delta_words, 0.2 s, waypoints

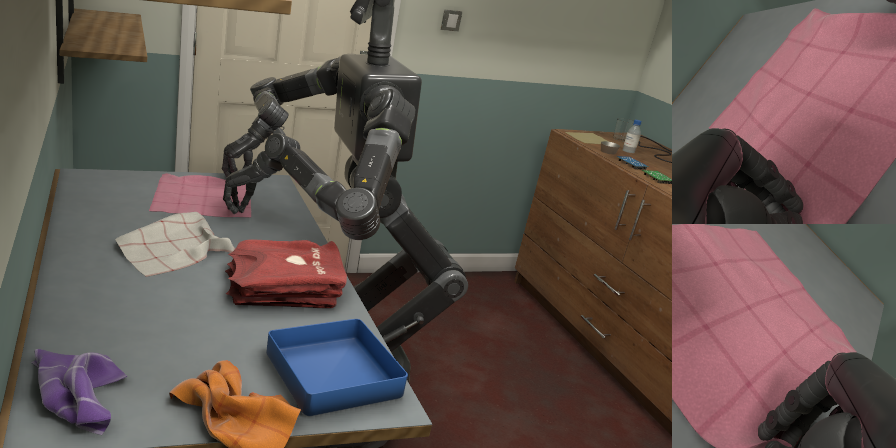R -201 768 2013, -1 100 -1, -89 -1 -46, 0, tips 15 37 123, 26 47 125, 4 53 125, -13 47 121, -28 49 109. L -163 763 1785, -1 100 1, 98 1 -22, 0, tips 15 -41 125, 21 -54 126, 4 -52 125, -13 -50 121, -28 -53 110. Base. Camera 784, 5 40 92, 99 -13 0

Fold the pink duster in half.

R down 1t503519493i494489495m500495497r500500500l500501500 L up 2 away 1 tipaway 1 tipleft 3 open 23t501517499i500485499m500486500r500483501l500483500 B500500500
